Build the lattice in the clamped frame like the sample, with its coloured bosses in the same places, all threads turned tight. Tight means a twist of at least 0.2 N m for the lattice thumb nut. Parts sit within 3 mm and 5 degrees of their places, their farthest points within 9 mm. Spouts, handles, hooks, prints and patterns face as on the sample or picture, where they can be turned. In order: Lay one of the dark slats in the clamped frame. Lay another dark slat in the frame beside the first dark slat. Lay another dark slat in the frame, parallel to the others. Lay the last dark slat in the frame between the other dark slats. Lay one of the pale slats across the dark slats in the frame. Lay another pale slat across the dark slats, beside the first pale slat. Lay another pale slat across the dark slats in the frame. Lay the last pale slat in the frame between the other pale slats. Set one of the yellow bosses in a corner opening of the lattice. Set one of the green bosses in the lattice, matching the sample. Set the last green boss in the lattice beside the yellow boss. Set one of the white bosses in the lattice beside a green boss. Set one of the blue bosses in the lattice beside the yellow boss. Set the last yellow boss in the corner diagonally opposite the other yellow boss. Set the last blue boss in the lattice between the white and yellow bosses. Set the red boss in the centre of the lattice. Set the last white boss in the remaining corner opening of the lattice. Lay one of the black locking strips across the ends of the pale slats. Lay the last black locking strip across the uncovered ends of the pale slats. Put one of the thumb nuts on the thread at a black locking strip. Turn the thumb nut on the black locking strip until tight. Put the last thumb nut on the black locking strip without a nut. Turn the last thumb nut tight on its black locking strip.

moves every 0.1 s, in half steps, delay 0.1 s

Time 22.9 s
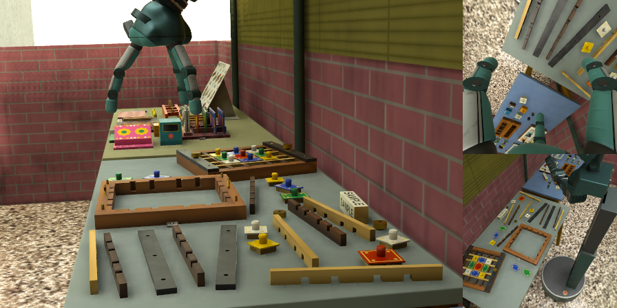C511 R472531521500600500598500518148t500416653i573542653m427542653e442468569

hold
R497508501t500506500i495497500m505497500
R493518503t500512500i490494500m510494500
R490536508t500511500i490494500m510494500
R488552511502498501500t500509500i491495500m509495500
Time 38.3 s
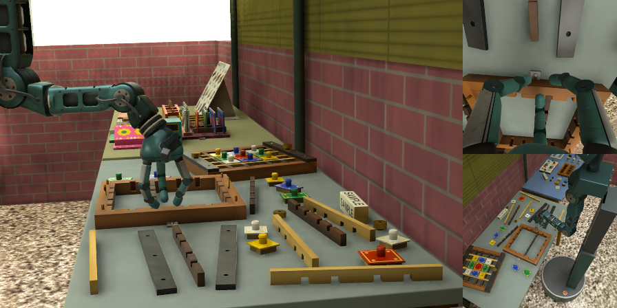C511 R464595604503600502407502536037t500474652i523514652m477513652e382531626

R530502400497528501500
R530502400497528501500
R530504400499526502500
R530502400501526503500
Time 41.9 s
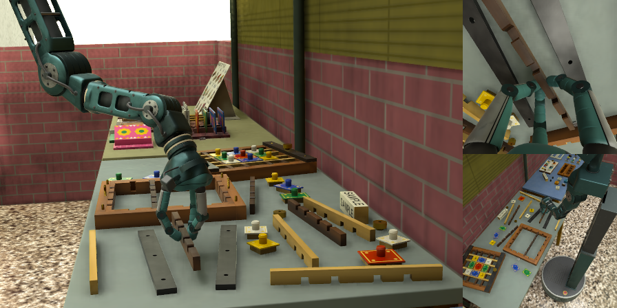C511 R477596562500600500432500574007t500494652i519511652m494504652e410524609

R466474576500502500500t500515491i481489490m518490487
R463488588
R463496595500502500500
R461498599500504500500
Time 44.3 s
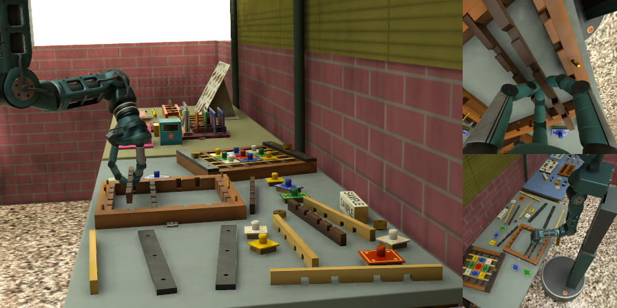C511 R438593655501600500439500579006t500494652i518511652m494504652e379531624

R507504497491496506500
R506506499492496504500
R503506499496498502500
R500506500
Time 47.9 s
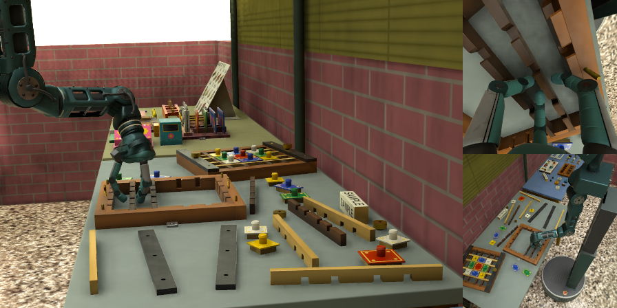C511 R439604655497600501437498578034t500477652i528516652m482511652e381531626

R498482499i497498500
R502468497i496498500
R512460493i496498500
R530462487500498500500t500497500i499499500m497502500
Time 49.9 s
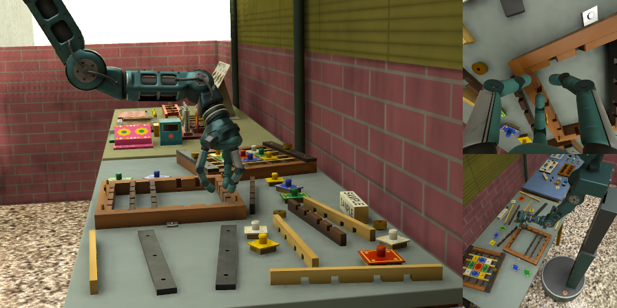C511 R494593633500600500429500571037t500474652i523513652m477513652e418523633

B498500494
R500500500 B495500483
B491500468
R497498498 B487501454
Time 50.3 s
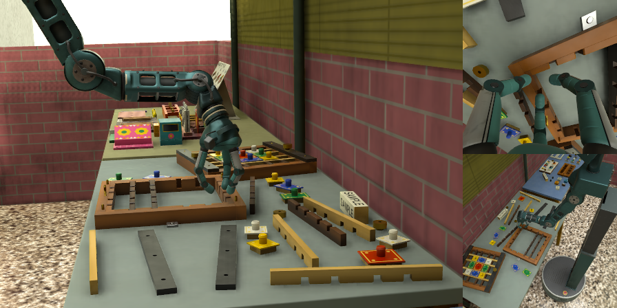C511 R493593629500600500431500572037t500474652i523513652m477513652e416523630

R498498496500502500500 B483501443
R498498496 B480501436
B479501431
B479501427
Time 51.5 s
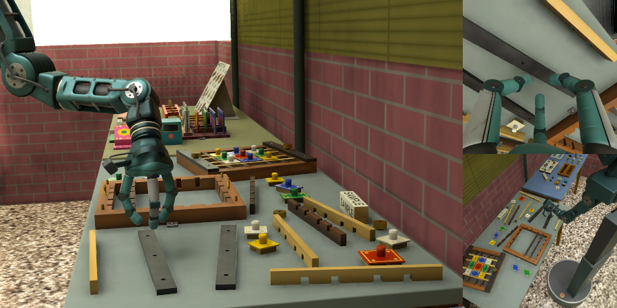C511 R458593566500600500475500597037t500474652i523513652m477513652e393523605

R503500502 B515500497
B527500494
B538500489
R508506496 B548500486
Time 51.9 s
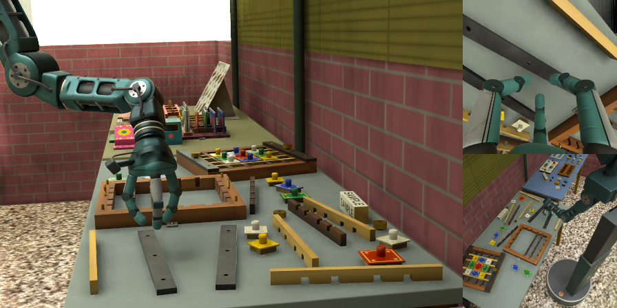C511 R464592562500600500476500597037t500474652i523513652m477513652e402523601

B556499484
B561499482
B564499482
B564499483
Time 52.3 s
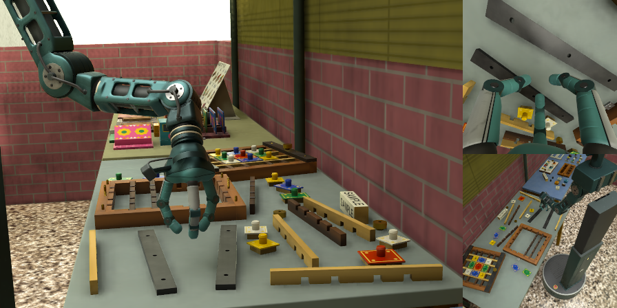C511 R485593547499600500481500598037t500474652i523513652m477513652e426523588

B562499483
B557499484
B550499486
B541500489
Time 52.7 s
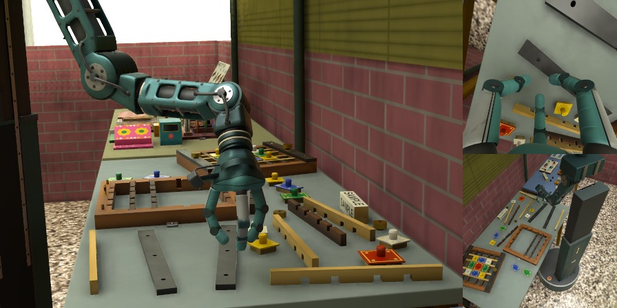C511 R506594529499600500486500599037t500474652i523513652m477513652e447523574

B532500492
B520500494
hold
B501500506
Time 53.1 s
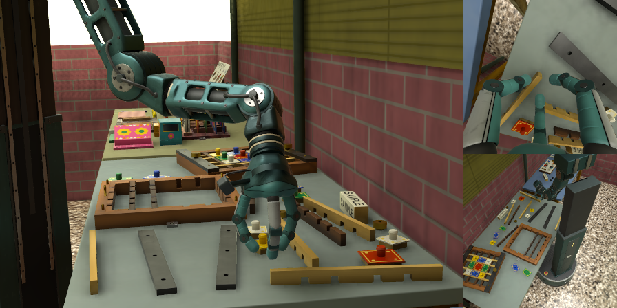C511 R515594521499600500488500599037t500474652i523513652m477513652e455523569

B501500519
B503500533
R504502501500498500500 B504500544
R506504502 B505500554
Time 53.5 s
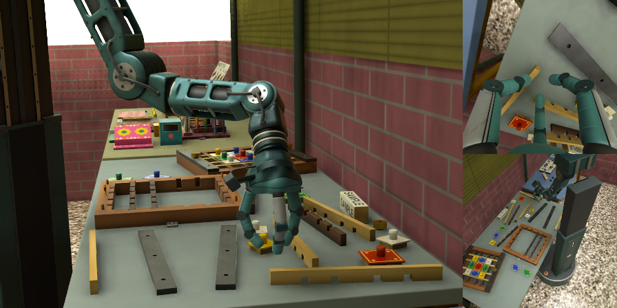C511 R519593529500600500482500598037t500474652i523513652m477513652e458523573

R503502502 B506500563
B507500569
B507500573
B507500575
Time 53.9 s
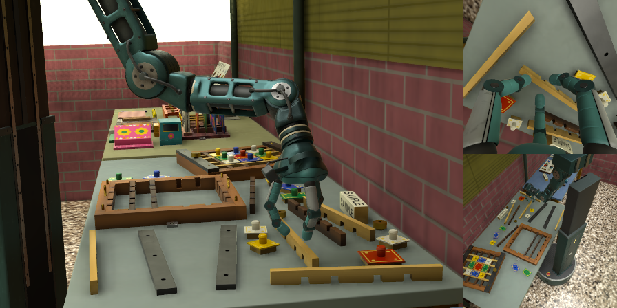C511 R533593552500600500462500593037t500474652i523513652m477513652e464523583

B507500575
B507500572
B507500568
B506500561
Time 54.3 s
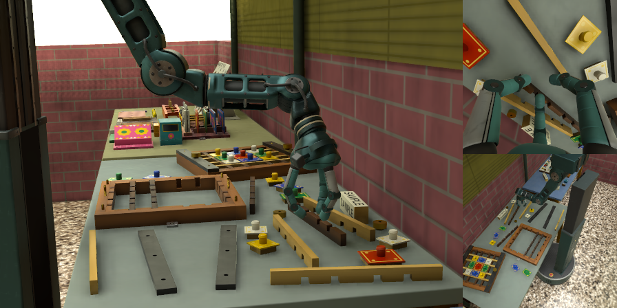C511 R543593580500600500443500582037t500474652i523513652m477513652e468523595

B505500552
B504500542
B503500530
R499500497 B501500517
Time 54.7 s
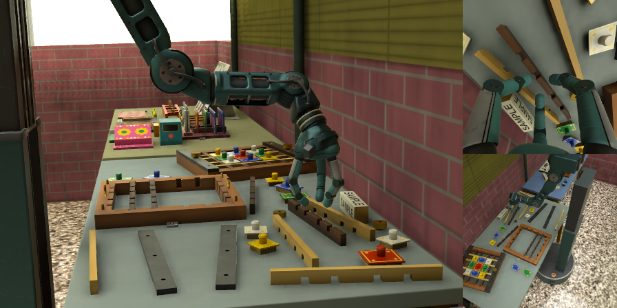C511 R545593600500600500431500572037t500474652i523513652m477513652e469523603

R501500496
hold
hold
hold
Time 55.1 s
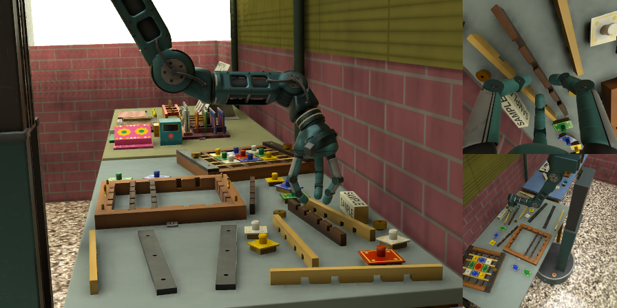C511 R545593602500600500430500571037t500474652i523513652m477513652e469523603

hold
R503514509500498500500
R505530518500496500500t500501500i498499500m501499500
R503534517t500503499i497498499m503498499
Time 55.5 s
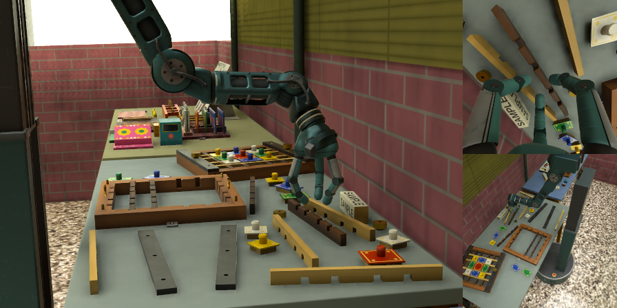C511 R546595603500600500429500570037t500474652i523513652m477513652e471522604

R502532511501500498500t500502500i499499500m501499500
R501528506t500501500i498499500m501499500
R502522501t500505499i493496498m506496498
R501516498t500504500i497498500m503498500
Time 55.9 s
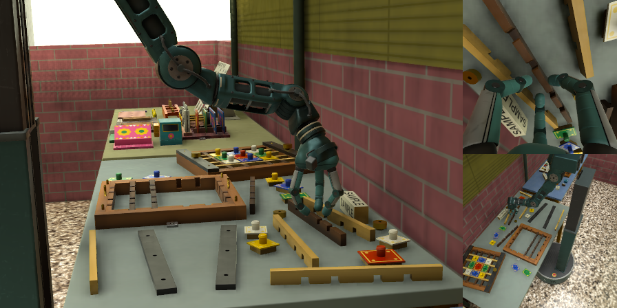C511 R546602605500600500429500570032t500476652i521512652m479512652e473520605

R500512500i497498501m505497501
R500508500t500503501i503502501m501499501
R500506500t500503501m503498501
Rt500504500m504498500
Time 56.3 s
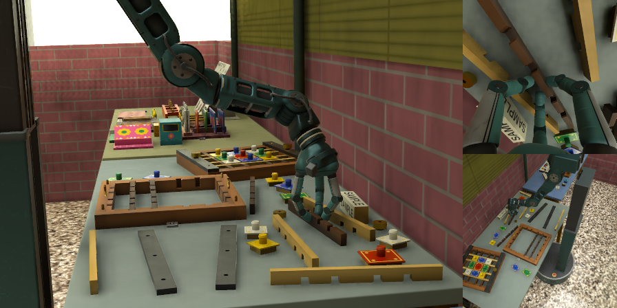C511 R546605605500600500429500570024t500481652i519511652m483510652e474520605

R500502500t500505500m504498500
Rt500505500m505497500
Rt500505500m504497500
Rt500505500m504497500
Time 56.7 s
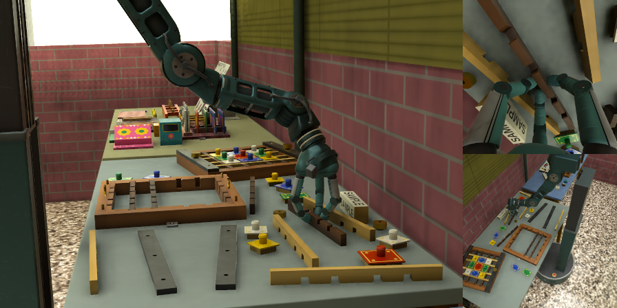C511 R546605605500600500429500570018t500486653i521512652m488507653e475520606

Rt500505500m505497500
Rt500505500m505497500
Rt500505500m505497500
R500498500t500503498i496498499m504498497
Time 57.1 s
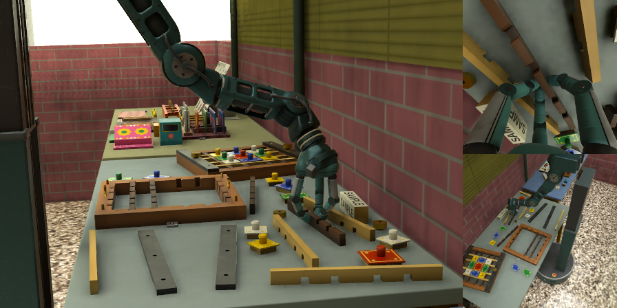C511 R546605605500600500429500570011t500492653i521512652m492504653e475520606

R500486500t500507495i490494496m509495493
R497472501t500510493i486492493m513492490
R495454504
R489440509t500511494i486492493m514492491
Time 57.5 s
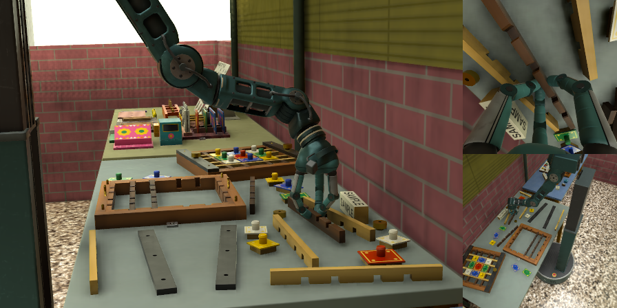C511 R546601605500600500429500570007t500493651i519511651m494504652e471522605

R474442521t500512493i485491492m516491489
R460452536500504500500t500513493i483490491m517490488
R441468552
R428480565500504500500
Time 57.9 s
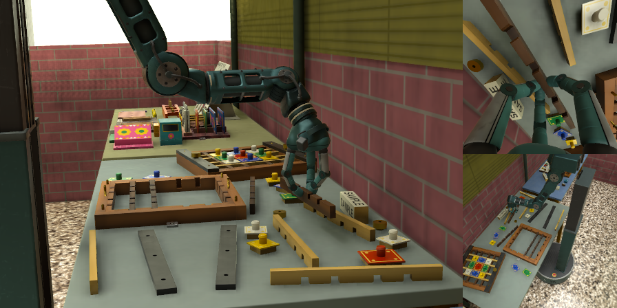C511 R539589611501600500430501571006t500493651i518511651m494503651e461526606

R422490571499504502500
R420494569499506502500t500513492
R420496569
R422496571502504501500
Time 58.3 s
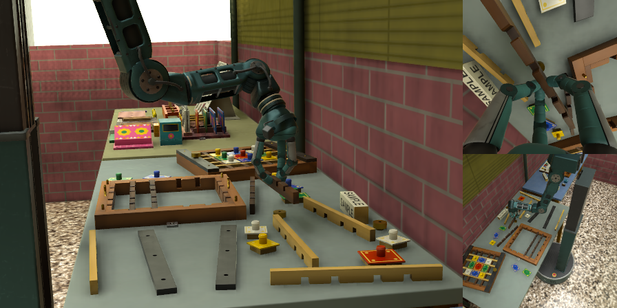C511 R522587626501600499432501574006t500494651i518511651m494503651e450529607

R422496571502506501500
R422496571
R422496571502504501500
R420498569501506503500
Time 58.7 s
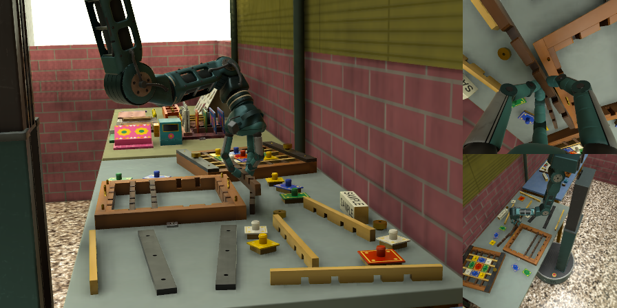C511 R504586641501600500435501576006t500494651i518511651m494503651e444529609

R422500571
R427504569502504501500
R437516559502506501500
R451526544
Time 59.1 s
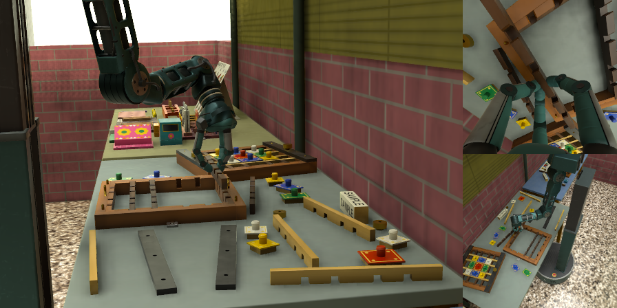C511 R488586656501600500438501578006t500494651i518511651m494503651e442529614

R471530526501502503500
R488528514
R498516506
hold
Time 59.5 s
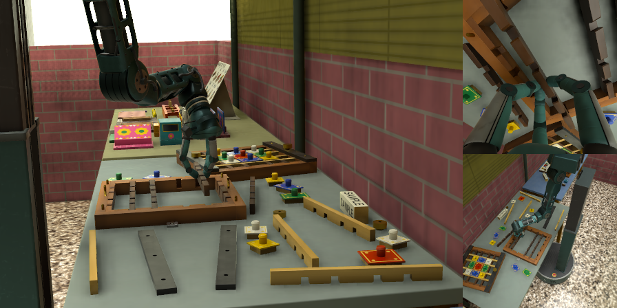C511 R482592661500600500439501579006t500494651i518511651m494503651e442528616

hold
hold
R501502498497500501500
R505502496492498502500
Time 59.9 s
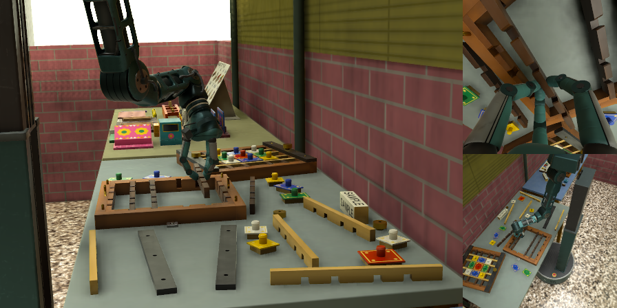C511 R482593661500600499439501579006t500494651i518511651m494503651e443528617

R507502497492498502500
R504504498
R500506500
R500510500
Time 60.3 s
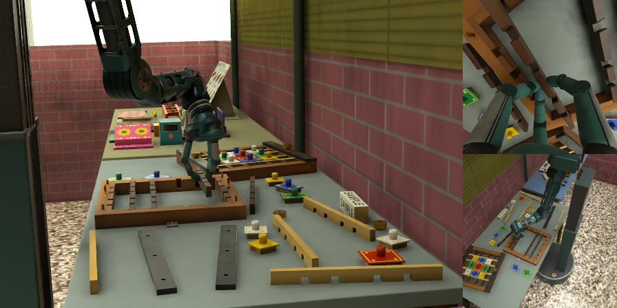C511 R483594660499600495438503579006t500494651i518511651m494503651e444528618

R500510500
R500508500
R499508504
R497508508
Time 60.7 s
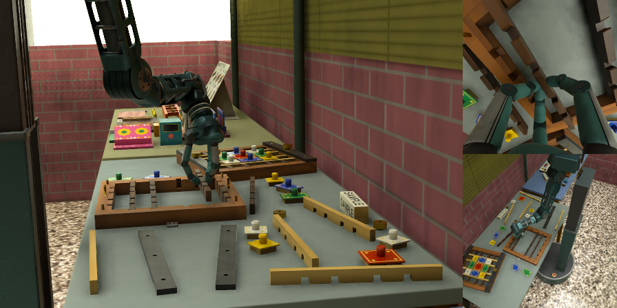C511 R483596661499600495438503579006t500494651i518511651m494503651e444527619

R498506506
R499508502503500499500
R500508500504500501500
R500510500506500502500m517490488
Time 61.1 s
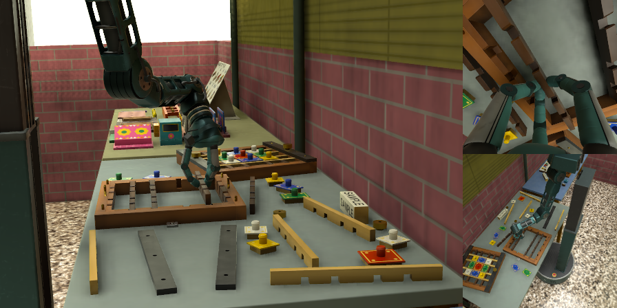C511 R483598661499600497438502579006t500494651i518511651m494503651e444527619

R501510498
R501510498504500501500
R499510497
R499510497
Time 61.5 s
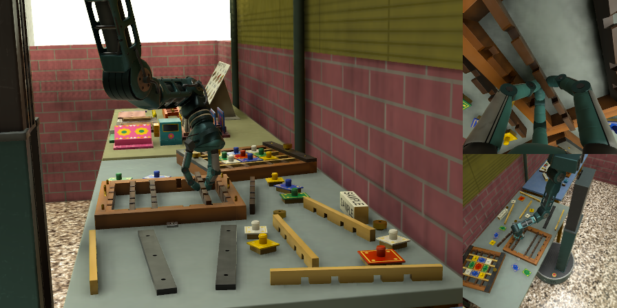C511 R483600661499600500438499579006t500494651i518511651m494503651e443528617

R501510498
R500510500
R500508500
R500508500
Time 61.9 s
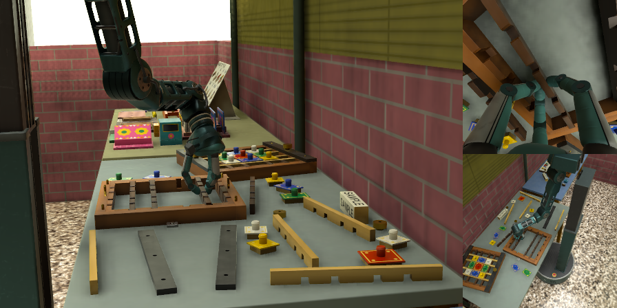C511 R483602661499600500438499579006t500494651i518511651m494503651e444528618

R500508500
hold
hold
R500500500
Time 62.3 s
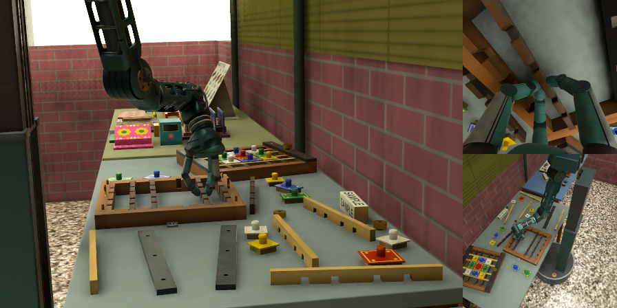C511 R483603661499600500438499579006t500494651i518511651m494503651e444528618

hold
hold
hold
R500500500
hold
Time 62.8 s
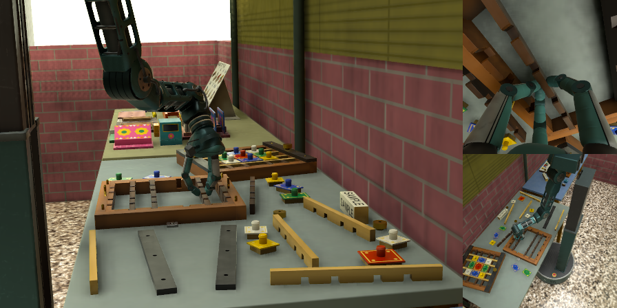C511 R483603661499600500438499579006t500494651i518511651m494503651e444528618

hold
Rt500512493
Rt500510493i484491492m515492489
Rt500504497i493496497m506497496
Rt500498500i500500501m498501500
Rt500497500i501501500m497502501
Rt500497500i501501500m497502501
Rt500497500i501501499m497502500
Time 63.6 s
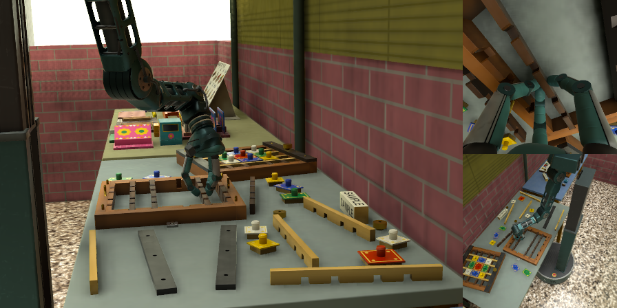C511 R483603661499600500438499579012t500490651i520512652m491505652e444528618

Rt500496500i503502500m496502500
Rt500487501i508505500m489507500
hold
Rt500491501i504503501m492505501
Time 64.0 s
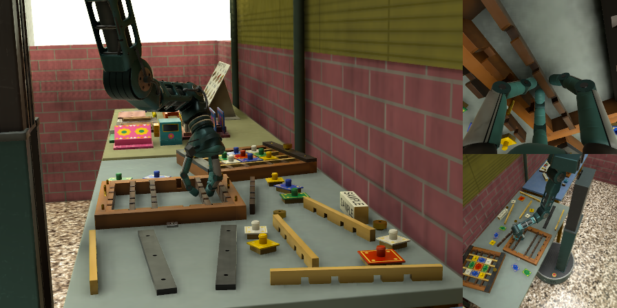C511 R483603661499600500438499579030t500479652i526515652m483510652e444528618

Ri500500501
R498492499i498499500
R496480499i497498500
R500464500500498500500i496498500
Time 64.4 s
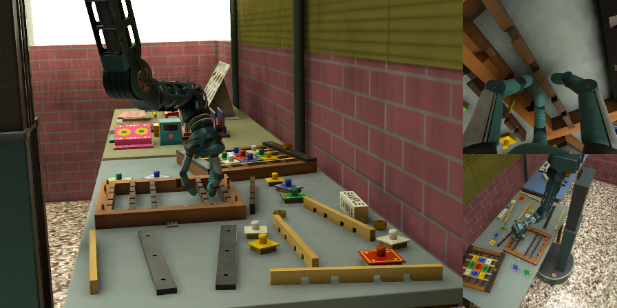C511 R482601661499600500438499579035t500476652i526515652m480512653e443528617

R507452500500494500500t500497500i498499500m497502500
R515456503500486500500i498499500
R523466506500478500500m498501500
R533480508500472500500
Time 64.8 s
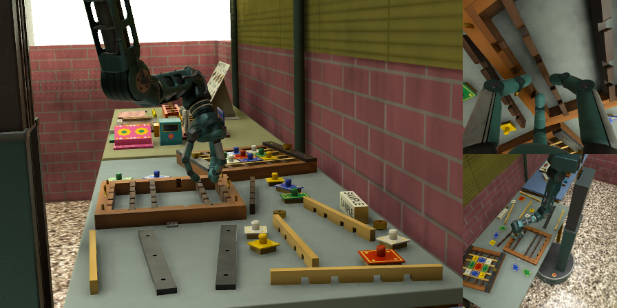C511 R485592662499600500430499572037t500473652i524514652m477513653e443528616

R538490511500468500500
R538496511500466500500
R538498508501466498500
R538500508501466496500
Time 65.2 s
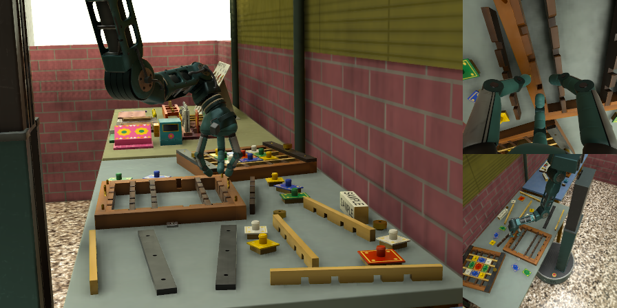C511 R494590664498600500415499552037t500473652i523513652m477513653e445528617

R539500509499466497500
R538500511500468500500
R538500511502468501500
R538502511501468498500
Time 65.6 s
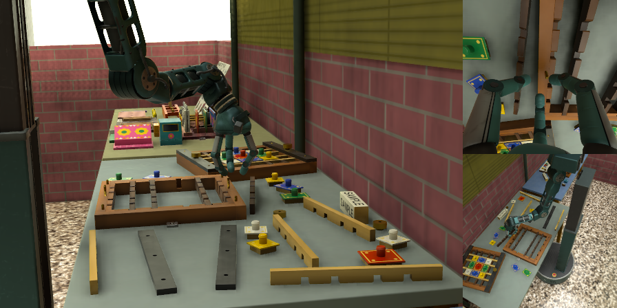C511 R502590666499600500404499529037t500473652i523513652m477513653e448527618

R537506510501468498500
R533516508501472498500
R527526506500478500500
R517530504500486500500
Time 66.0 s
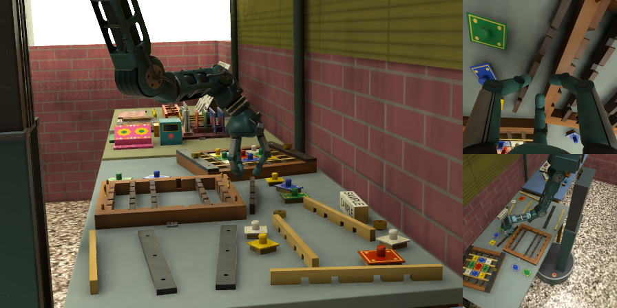C511 R510594668499600499400499508037t500473652i523513652m477513653e451526619

R508528503501492498500
R502520501
hold
hold
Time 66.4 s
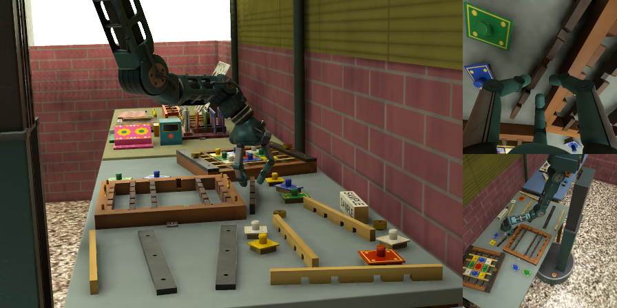C511 R511598669500600500400500505037t500473652i523513652m477513653e452526620

R498512499t500501500i499500500m501499500
R498524499501498498500t500502499i497498499m504498499
R500524500t500507497i491495496m510494496
R500520500t500504500i496498500m504498500
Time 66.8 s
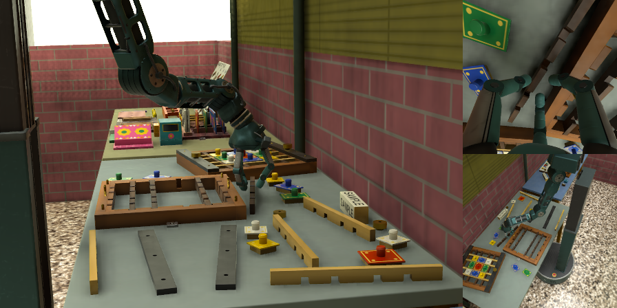C511 R510602668500600500400500504030t500476651i520512651m481511652e452526620

R500516500i498499501m503499501
R500512500t500503502i500500502m501500502
R502508501i498499501m503498501
Rt500504500i496498500m504498500
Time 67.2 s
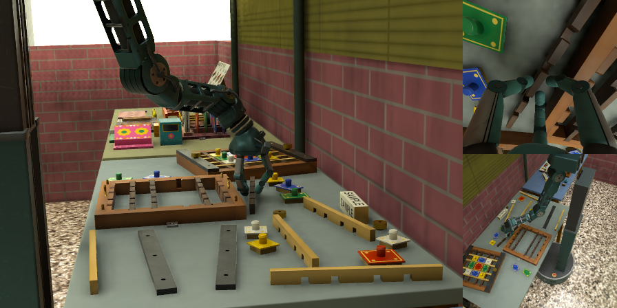C511 R511605668500600500400500504023t500480653i518510652m484509653e453525621

R500502500t500505500i496498500m505497500
R500504500t500500499i496498500m501500500
Ri496498500
Rt500500499i496497500
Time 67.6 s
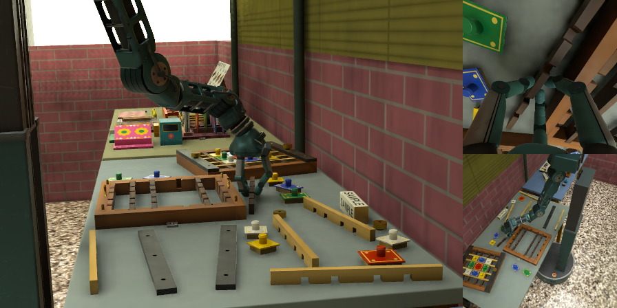C511 R511605668500600500400500504018t500480652i514508653m486508653e453525621

Ri495497500
Rt500500501i495497499
Ri494497499
Rt500505498i494497497m506497497
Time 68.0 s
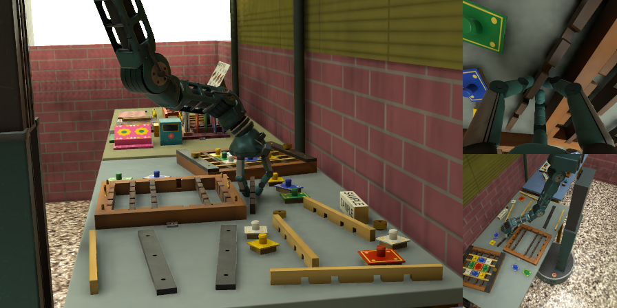C511 R511605668500600500400500504016t500479653i510506653m486508653e453525621

Rt500512494i489493493m513492493
Rt500517491i484490488m519489488
Rt500517492m515491491
Rt500516492i484491489
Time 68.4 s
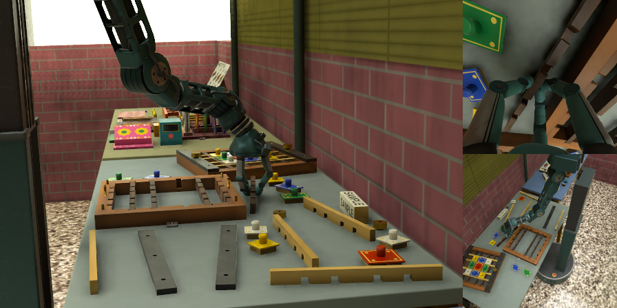C511 R511605668500600500400500504007t500480653i506504650m493504649e453525621

Ri485492490m512493492
R500496500
R498486499
R498474499
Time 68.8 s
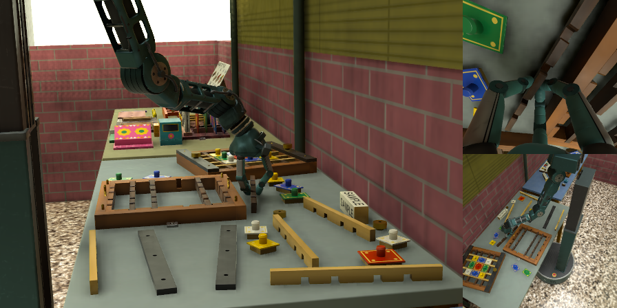C511 R511604668500600500400500504007t500480652i506504650m493504649e453525621

R497456501
R492442497
R477444494500498500500
R461452491498496499500
